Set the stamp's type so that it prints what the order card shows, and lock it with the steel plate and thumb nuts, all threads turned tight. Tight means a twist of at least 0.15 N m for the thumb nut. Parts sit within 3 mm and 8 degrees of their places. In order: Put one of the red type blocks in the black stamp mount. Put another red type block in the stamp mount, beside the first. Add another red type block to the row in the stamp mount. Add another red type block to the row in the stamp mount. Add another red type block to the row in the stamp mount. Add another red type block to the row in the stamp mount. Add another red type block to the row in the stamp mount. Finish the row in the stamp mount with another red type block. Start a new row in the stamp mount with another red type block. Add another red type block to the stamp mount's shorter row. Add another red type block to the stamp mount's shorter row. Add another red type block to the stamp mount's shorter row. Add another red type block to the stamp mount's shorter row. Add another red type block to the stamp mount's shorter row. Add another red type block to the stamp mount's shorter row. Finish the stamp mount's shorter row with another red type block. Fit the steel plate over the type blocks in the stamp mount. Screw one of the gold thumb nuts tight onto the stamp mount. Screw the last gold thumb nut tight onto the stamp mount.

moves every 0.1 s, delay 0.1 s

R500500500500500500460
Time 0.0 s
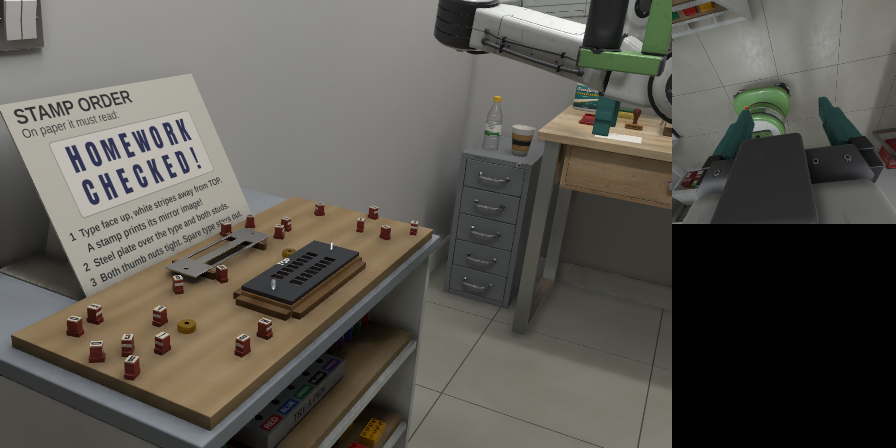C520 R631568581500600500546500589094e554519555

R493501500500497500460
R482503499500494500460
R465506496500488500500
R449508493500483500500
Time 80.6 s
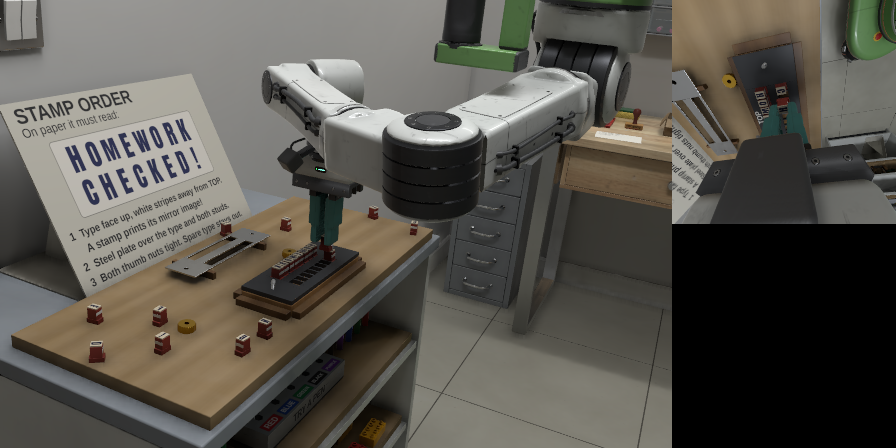C520 R500601496500600500589500454013e526546418

R500512500
R500513500501500500500
R500511500
R500509500
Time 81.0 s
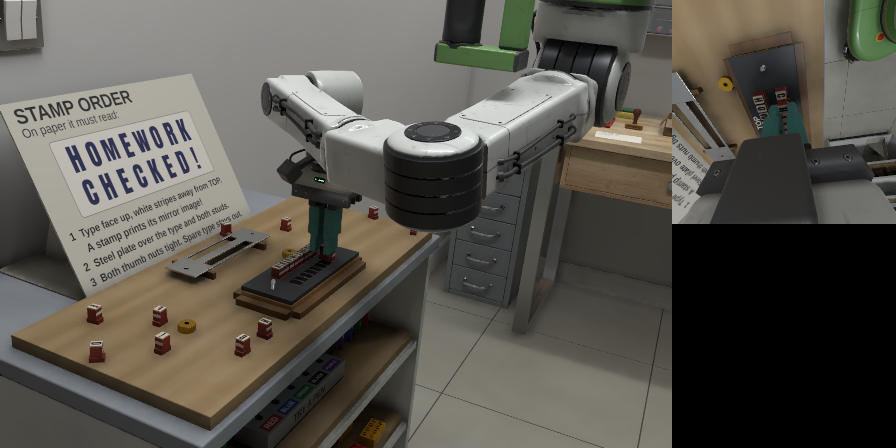C520 R500606496500600500589500454013e527550418

R500507500
R500504500
hold
hold
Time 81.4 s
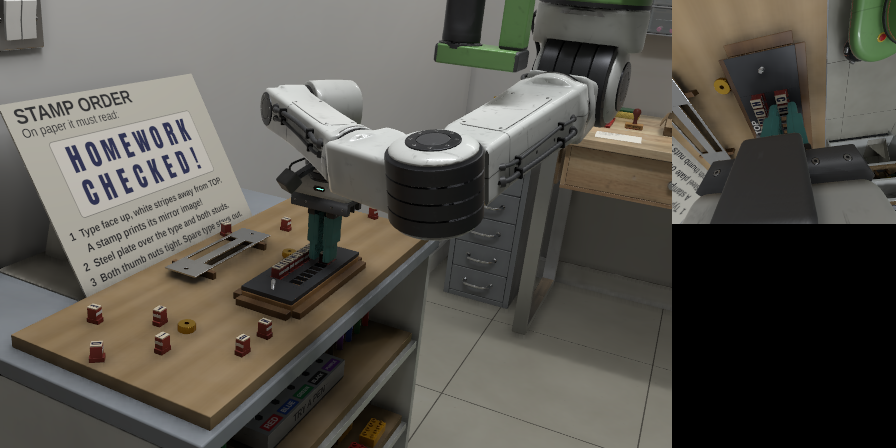C520 R500608496500600500589500454013e527551418

R500500500500500500510
R500500500500500500508
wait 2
R500499500
R500492500
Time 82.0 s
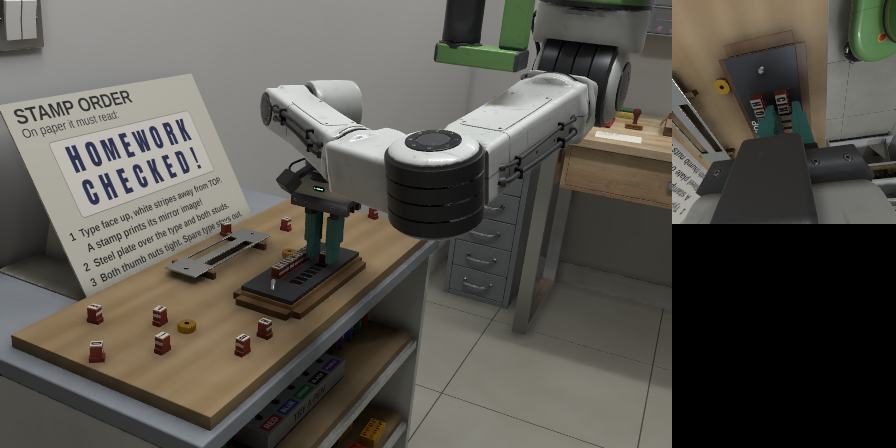C520 R500608496500600500589500454021e527551418

R499485502500499500500
R491488508500493500500e487490509
R480495517500484500500
R465499528500472500500
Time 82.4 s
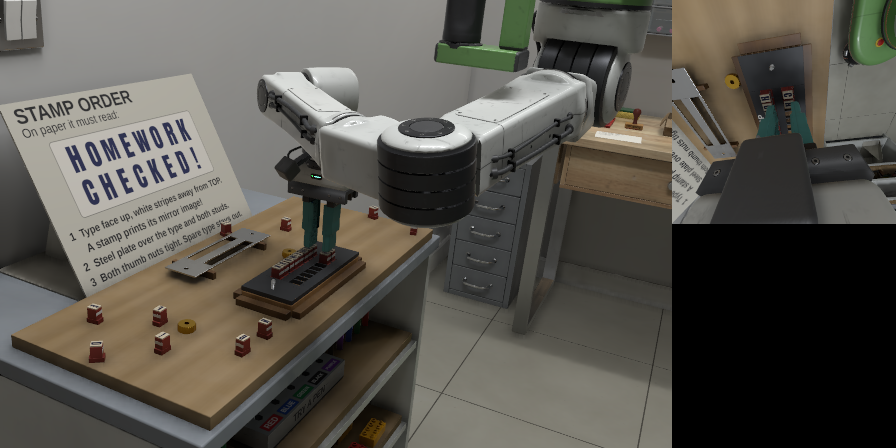C520 R496603500500600500594500465021e522548421

R455500538500463500500
R450500543500460500500
R449500543500459500500e463501549
R449500543500458501500e466497551
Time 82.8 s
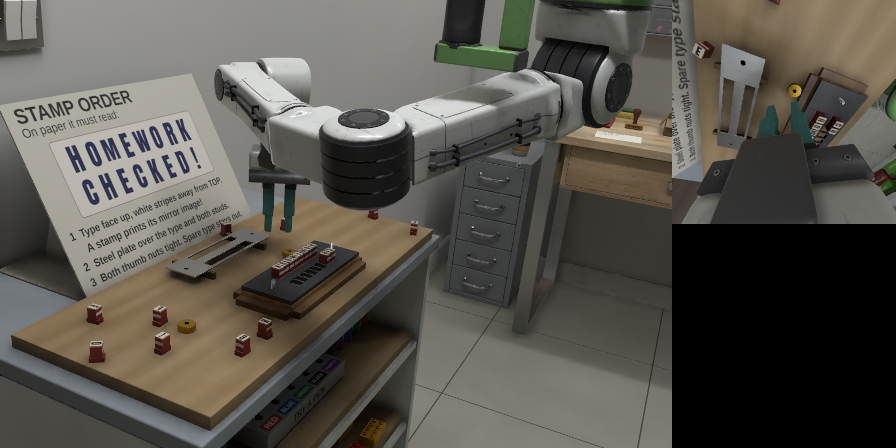C520 R476604517501600500598499520021e506550441

R450500542500460501500
R460503534500468501500
R472504523500477501500
R486503511500488501500
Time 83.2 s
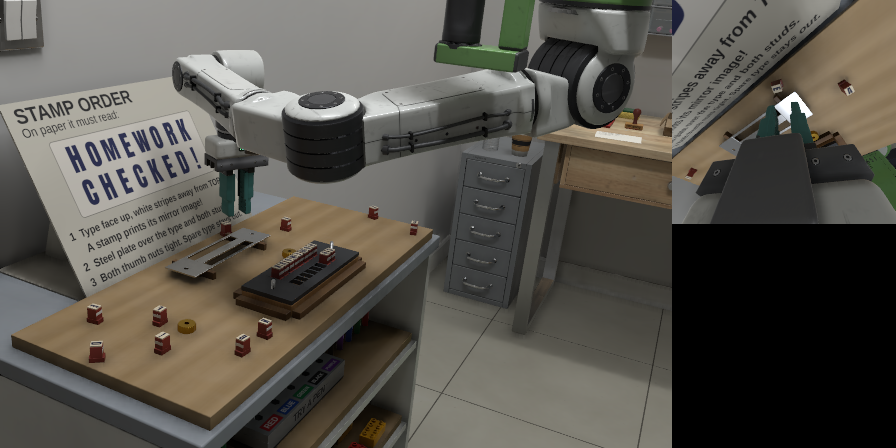C520 R460604531501600500580500561021e498550456

hold
hold
hold
R499508500
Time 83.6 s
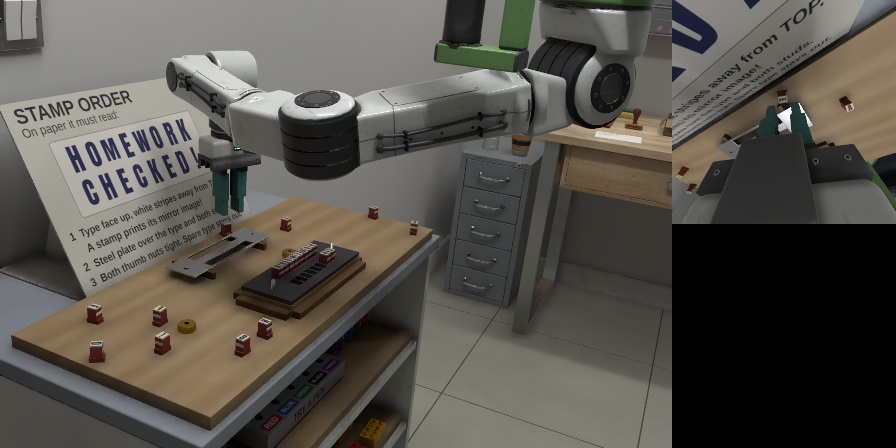C520 R458605533500600500575500566021e497550460

R499516500500499500500
R500518500
R500513500
R500507499
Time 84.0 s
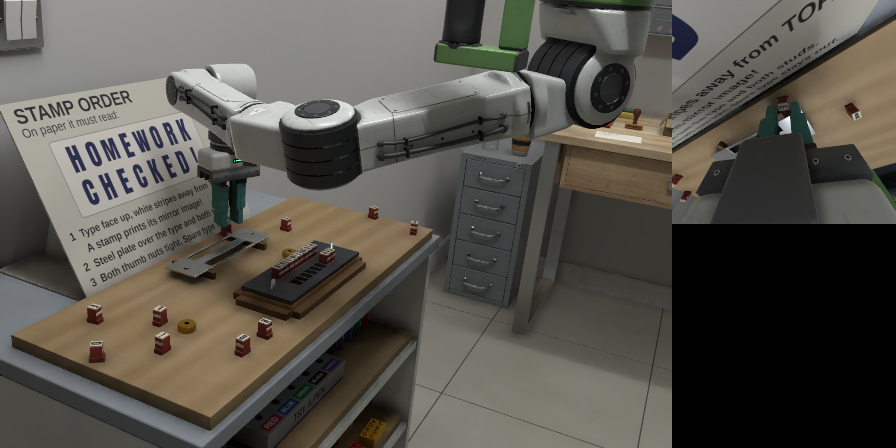C520 R458611533500600500575500566021e498554460

hold
hold
R500500500500500500479
hold
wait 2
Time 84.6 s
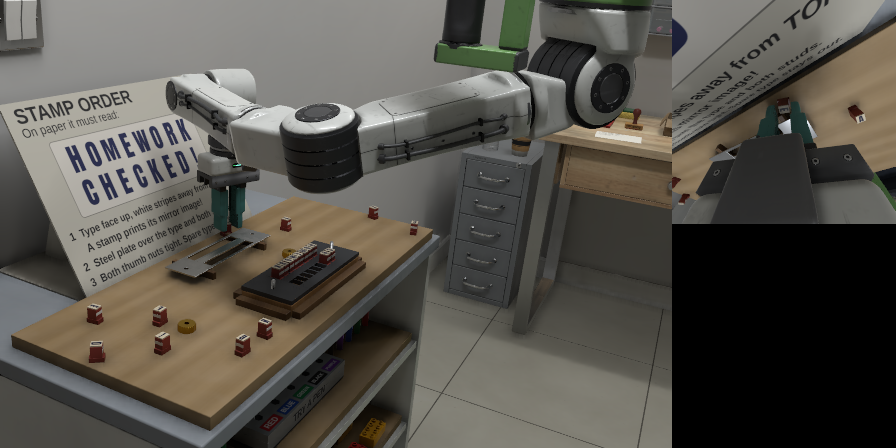C520 R458612533500600500575500566020e498555460

hold
hold
hold
hold
R501488500e498491499
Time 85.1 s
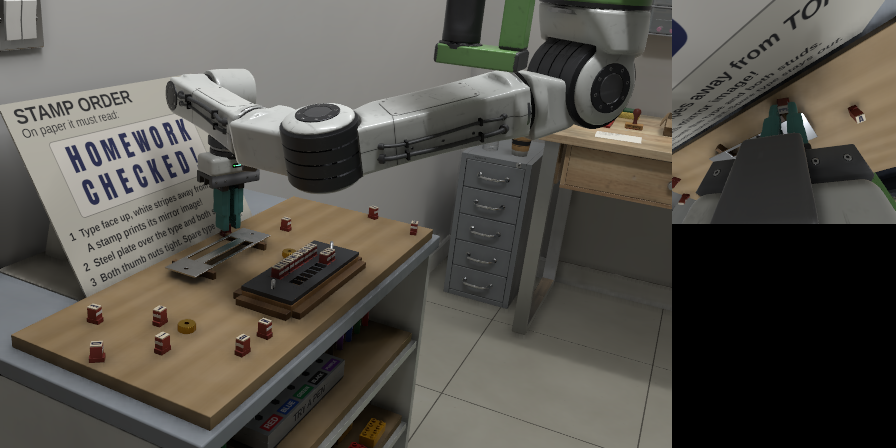C520 R458612533500600500575500566013e498555460

R502476499500501500500e498485496
R507472493500506500500e501484489
R516475486500513500500
R526482476500522500500
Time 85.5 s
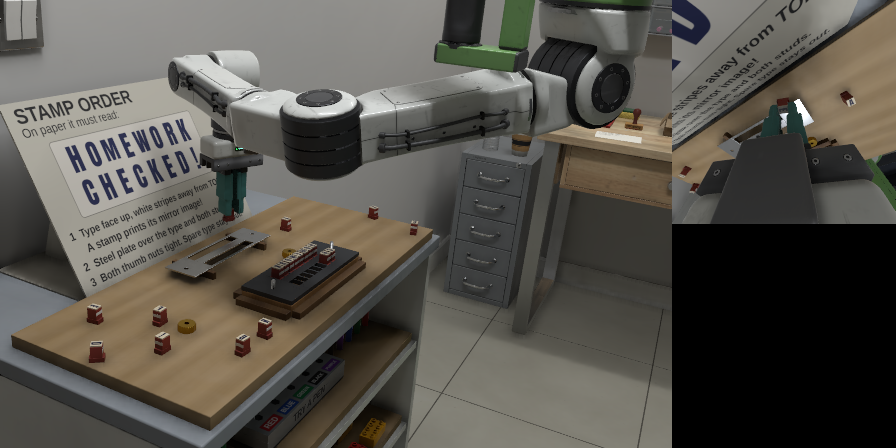C520 R460603531500600500579500562013e497550458

R535490467500529500500
R539496463500533500500
R540499463500533499500e527499458
R540500463499533499500e528496461
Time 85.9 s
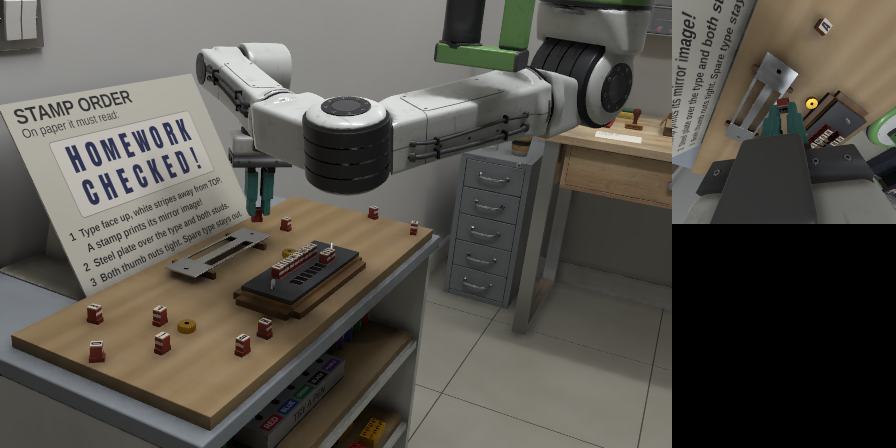C520 R476599515499600501598501518013e508548438

R540500463499533499500e532498460
R540500463500534499500e536499461
R539501464500532499500e538497463
R531503471500526500500
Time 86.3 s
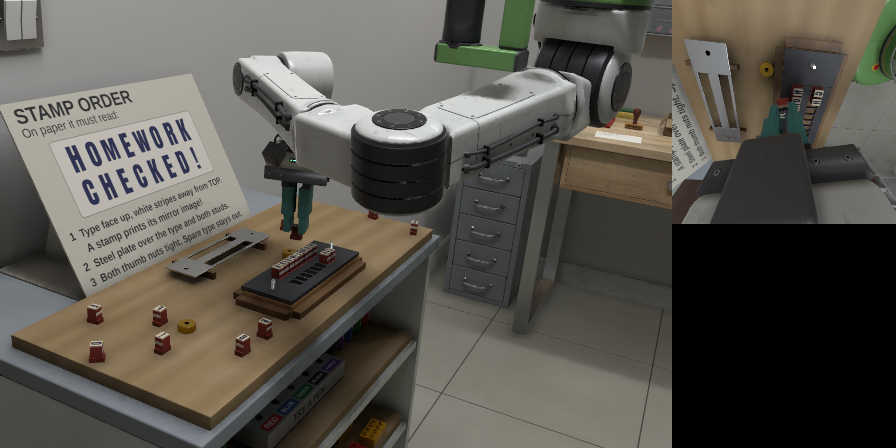C520 R493599498499600500595501470013e522547421

R522504480500518500500
R511503490500510499500
R504501497
hold
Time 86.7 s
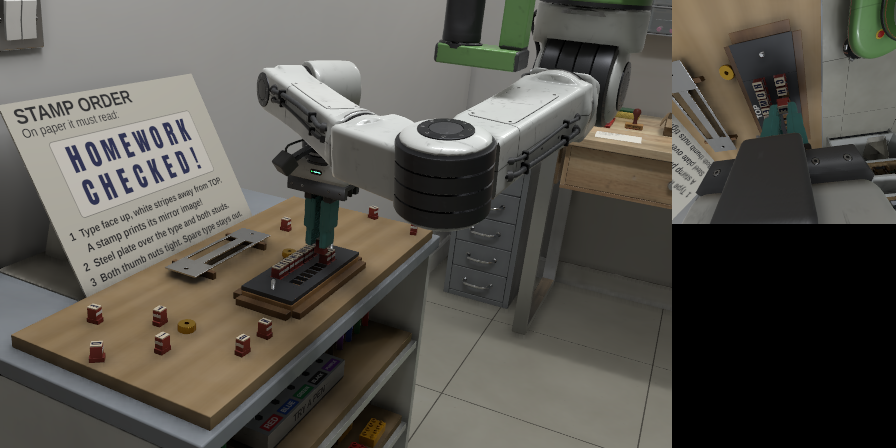C520 R498601493500600501589500453013e529547416

hold
R500506500
R500512500
R500513500
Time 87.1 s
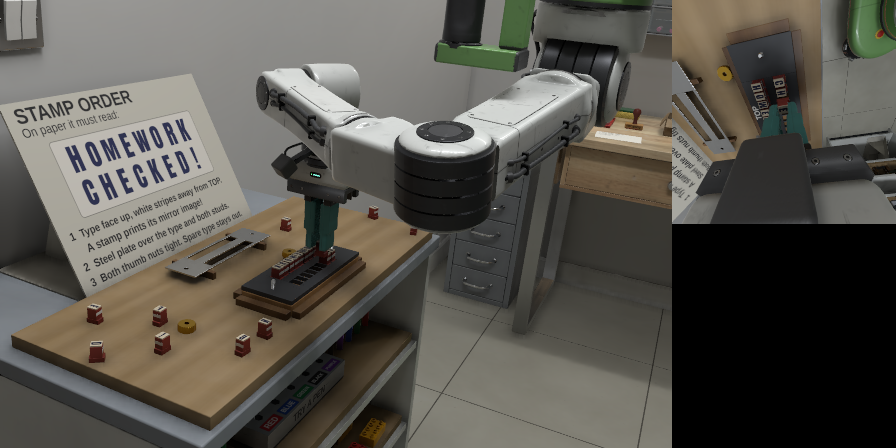C520 R499603493500600500589500454013e529549416

R500511500
R500509500
R500507500
R500504500
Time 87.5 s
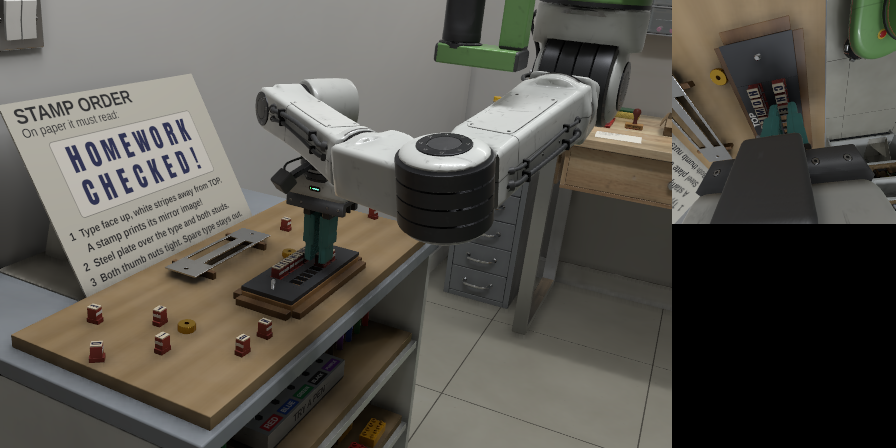C520 R498608493500600500589500454013e530552416

hold
hold
R500500500499500500510
R500500500499500500508
hold
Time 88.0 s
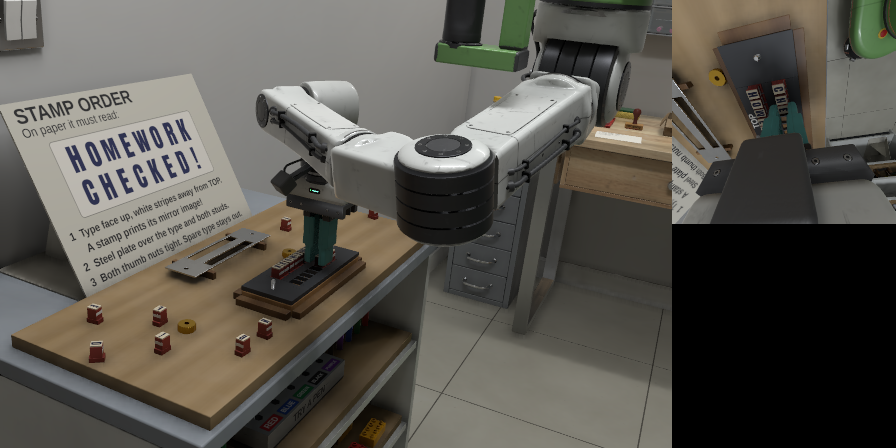C520 R498608493500600500589500454013e529551416

hold
hold
hold
hold
hold
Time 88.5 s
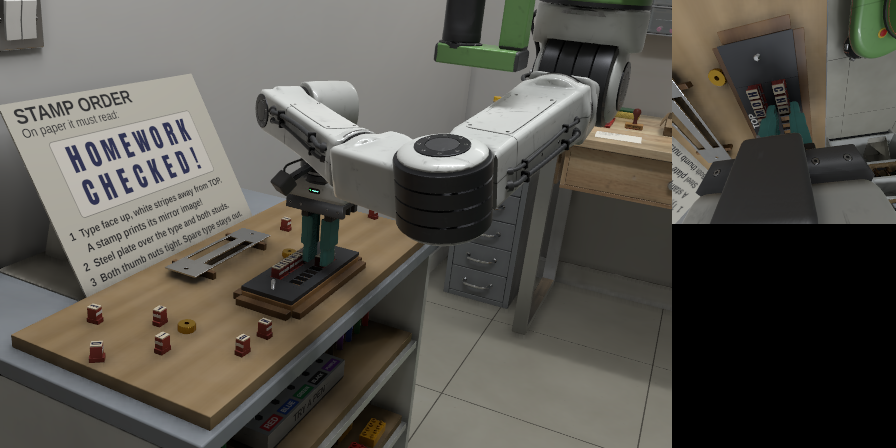C520 R498608493500600500589500454021e529552416

R500496500
R500488500
R504486505500503500500
R509492513500508500500
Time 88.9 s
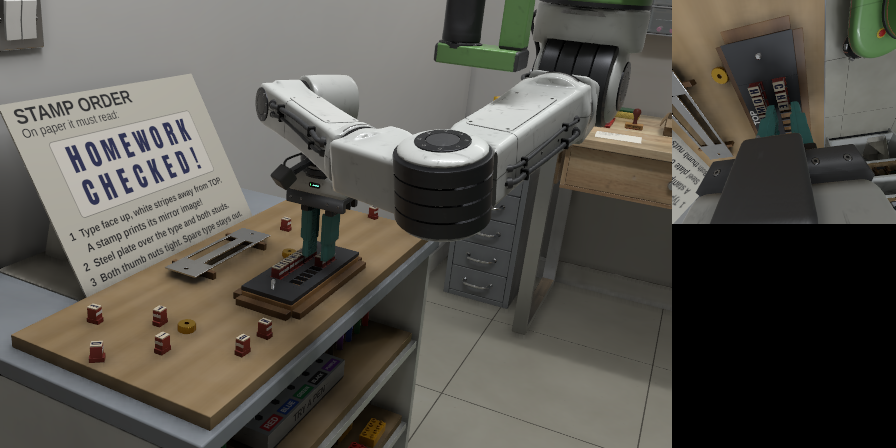C520 R499604494500600500588500452021e528550417

R517498525500515500500
R525500537500523500500e473499521
R527500546500528500500e464499531
R525500550500530500500e459499541
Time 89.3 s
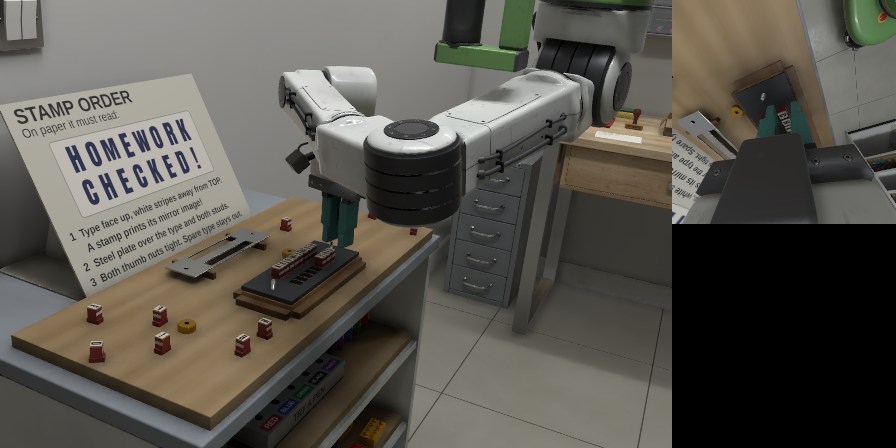C520 R507604505500600500573500432021e522549422

R523500551500530500500
R524500552500530500500
R527500552500530500500
R530500551501530499500
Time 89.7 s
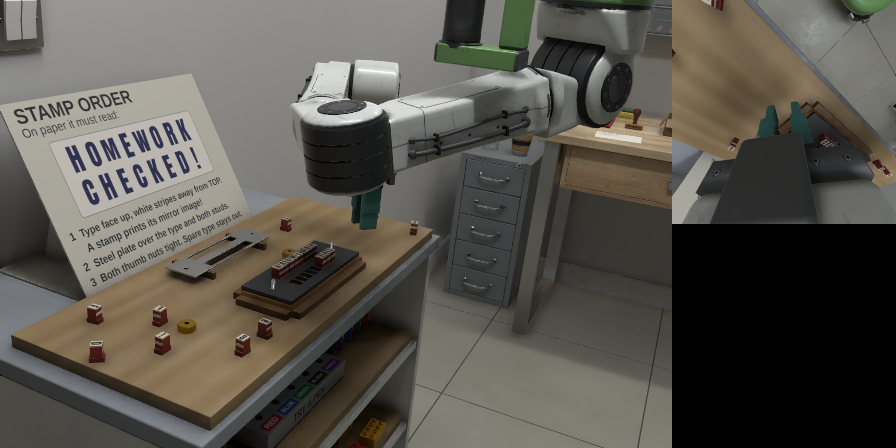C520 R519604530499600499531500405021e501550450

R534499547501529499500
R538499544500529500500e479500567
R536502536500526500500e485499558
R527506525500520500500
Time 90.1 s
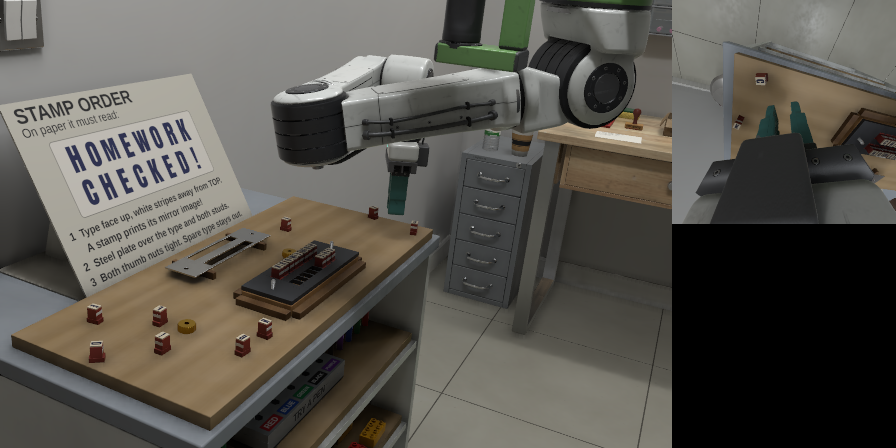C520 R533604546500600499493499400021e494550471

R516506513501512500500
R507503506
hold
R500500500
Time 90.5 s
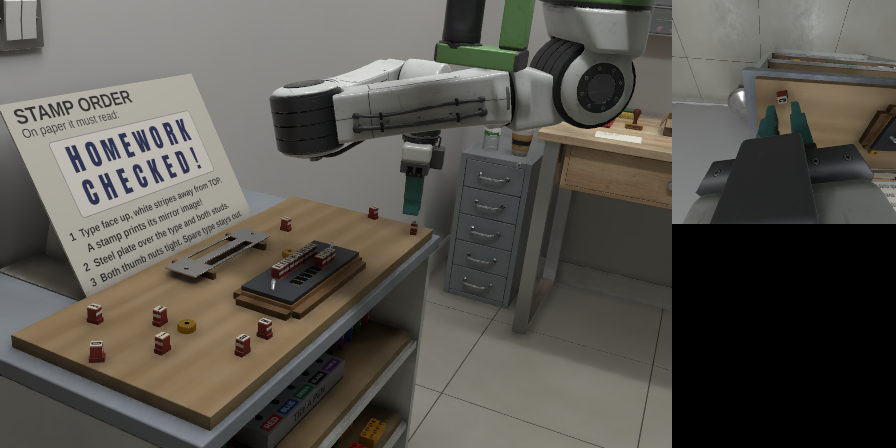C520 R539606551500600500479500402021e492551484

hold
R501504500
R501511500500499500500
R500515500
R500515500
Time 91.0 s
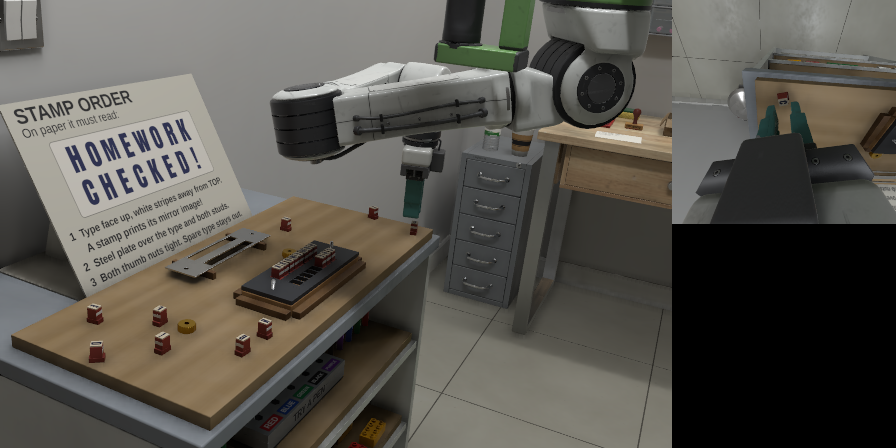C520 R540609551500600500479500402021e493553483

R500511500
hold
hold
R500499500500500500479
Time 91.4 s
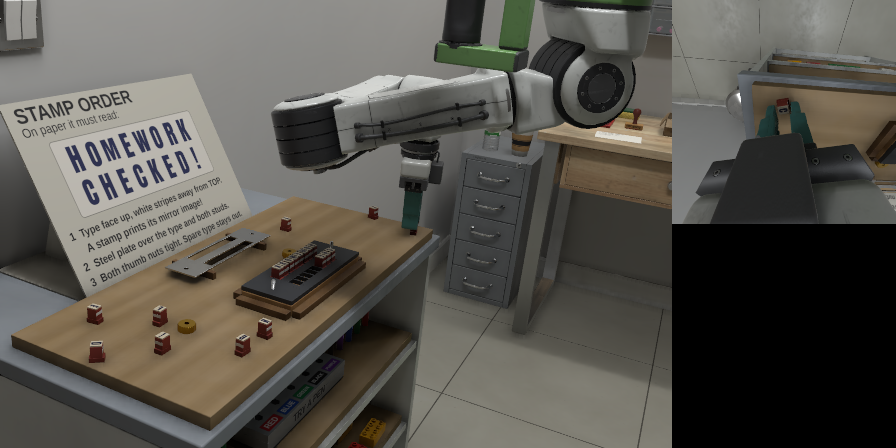C520 R539613551500600500480500402021e493555483

hold
hold
hold
hold
hold
